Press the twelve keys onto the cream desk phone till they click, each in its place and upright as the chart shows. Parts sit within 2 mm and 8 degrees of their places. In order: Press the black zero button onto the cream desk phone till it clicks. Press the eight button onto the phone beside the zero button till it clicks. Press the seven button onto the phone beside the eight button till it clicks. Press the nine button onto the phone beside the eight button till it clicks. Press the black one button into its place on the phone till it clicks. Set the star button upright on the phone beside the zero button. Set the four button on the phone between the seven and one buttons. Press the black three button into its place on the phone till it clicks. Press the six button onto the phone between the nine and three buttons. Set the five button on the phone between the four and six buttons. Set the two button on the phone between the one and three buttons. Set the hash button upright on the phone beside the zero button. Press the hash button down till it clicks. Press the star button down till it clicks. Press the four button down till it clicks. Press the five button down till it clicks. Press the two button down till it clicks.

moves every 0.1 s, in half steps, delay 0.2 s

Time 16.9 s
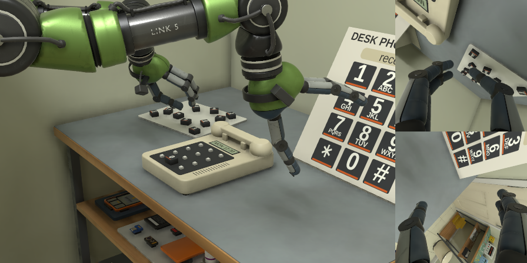C521 R551580464571568518566427516126t500425646i512574647m488574647e440532437 L494600577561576522431538562029t500524646i512478647m488478647e391532537

L519518628521562571500
L518520617505558569500
L516522602492550565500
L513526585482542557500
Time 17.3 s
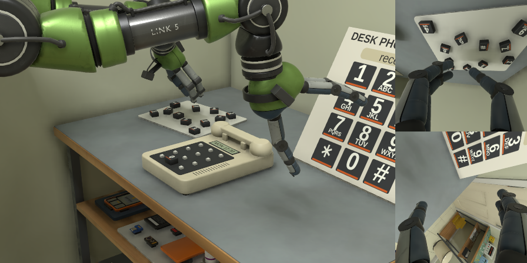C521 R552580464571568518566427516126t500425646i512574647m488574647e440532437 L497603600535592520454498589029t500524646i512478647m488478647e410530544

L510528561481532546500
L505528541481520534500
L502522520488510519500
L500512507
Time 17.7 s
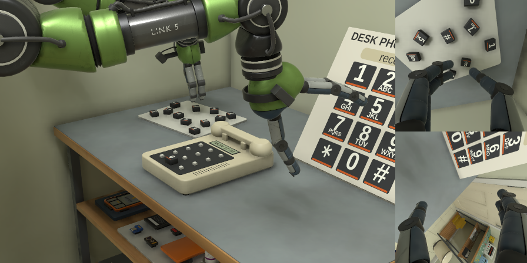C521 R552580465571568518566427516126t500425646i512574647m488574647e440532437 L499608614508599506477496597029t500524646i512478647m488478647e426525554

hold
hold
hold
hold
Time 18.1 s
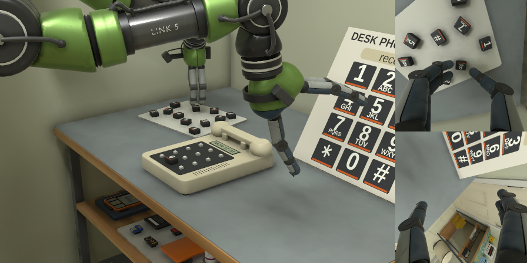C521 R551580464571568518566427516126t500425646i512574647m488574647e439532437 L499611616500600500482500598029t500524646i512478647m488478647e433521559

hold
L500508500500502500500
L497516499
L497522499
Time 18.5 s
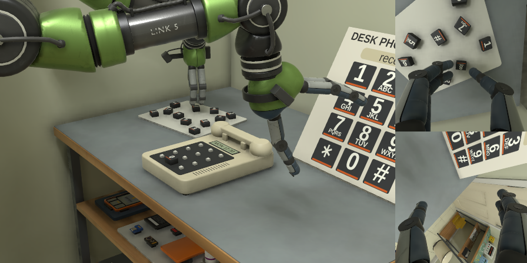C521 R551580464571568518566427516126t500425646i512574647m488574647e439532437 L499611616500600500482500598029t500524646i512478647m488478647e433521559

L497520499
L499516498
L499510498t500496500i500504500m500504500
Lt500495500i500505500m500505500
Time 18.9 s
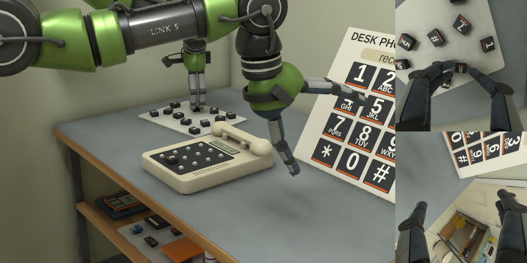C521 R551580464571568518566427516126t500425646i512574647m488574647e439532437 L499615616500600500483500599029t500524646i512478647m488478647e435520561

Lt500495500
Lt500495500i500505500m500505500
Lt500499500i500502500m500505500
Lt500497499i500502499m500502499
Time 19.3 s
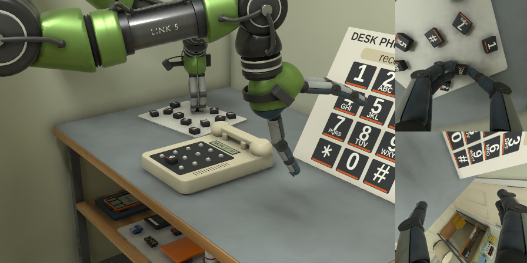C521 R551580464571568518566427516126t500425646i512574647m488574647e439532437 L499616616500600500483500599021t500519646i512482647m488482647e436520561

Lt500494497i500504498m500504498
Lt500490496i500506497m500506497
hold
L497490499i500507498
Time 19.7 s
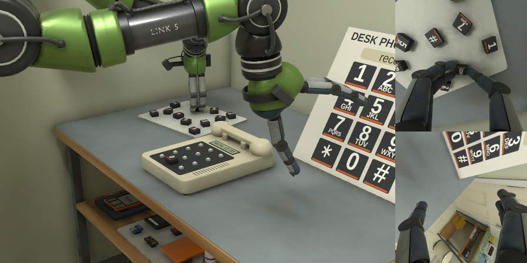C521 R551580464571568518566427516126t500425646i512574647m488574647e439532437 L499616616500600500483500599019t500518645i512482646m488482646e435520561

L498482497502500499500
L497470488507500491500
L496462474514498480500
L490458451522494466500
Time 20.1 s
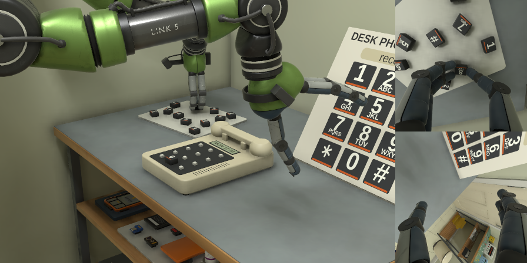C521 R552580465571568518566427516126t500425646i512574647m488574647e439532437 L499614616502600501483499598018t500518645i512482646m488482646e433521559

L488458428527492454500
L486462404526490445500
L484466386522488438500
L484472370513486439500
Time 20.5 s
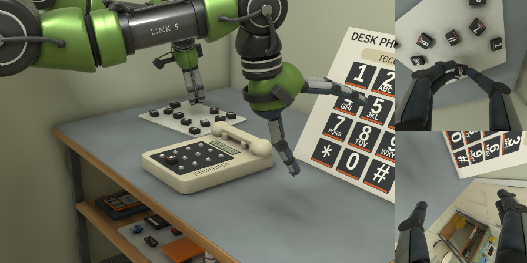C521 R551580464571568518566427516126t500425646i512574647m488574647e439532437 L498607605525595517477489597018t500518645i512482646m488482646e412530545

L485476360501488442500
L487480352488490452500
L487482348476492463500
L488486345468492482500
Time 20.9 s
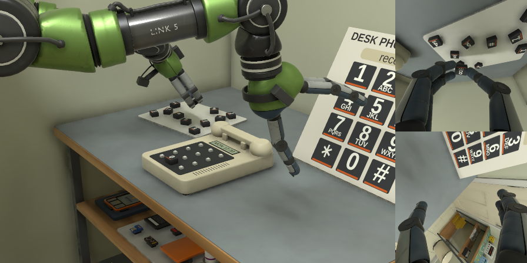C521 R551580464571568518566427516126t500425646i512574647m488574647e440532437 L497602581554581523466495594018t500518645i512482646m488482646e391532537

L490490344461492497500
L491494346459492517500
L494496351459490533500
L497500360467490550500
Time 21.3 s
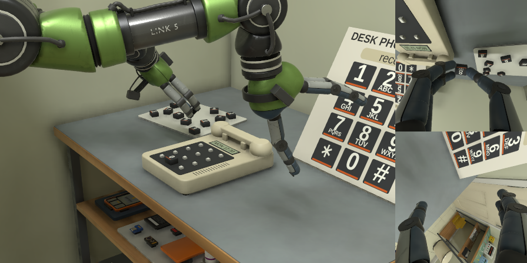C521 R551580464571568518566427516126t500425646i512574647m488574647e440532437 L495600553558581511461516591018t500518645i512482646m488482646e386531539

L499504371474488559500
L499508387485490565500
L499510403493490562500
L500514428499494554500
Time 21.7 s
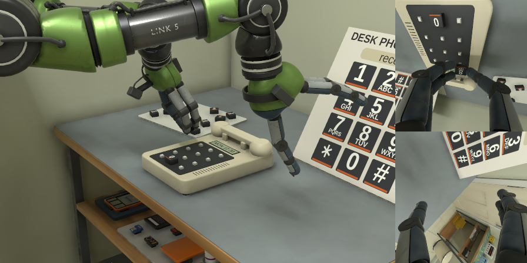C521 R552580464571568518566427516126t500425646i512574647m488574647e440532437 L495601530529596499449516584018t500518645i512482646m488482646e405531536

L499516452502494543500
L499514475502498527500
L498510489501498513500
hold
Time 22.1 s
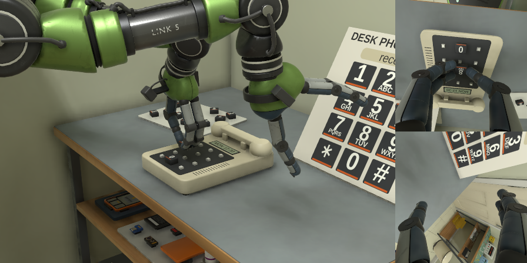C521 R552580464571568518566427516126t500425646i512574647m488574647e440532437 L495604520502600500443501582018t500518645i512482646m488482646e423527530

hold
hold
R498498501
Lt500493498m500507498
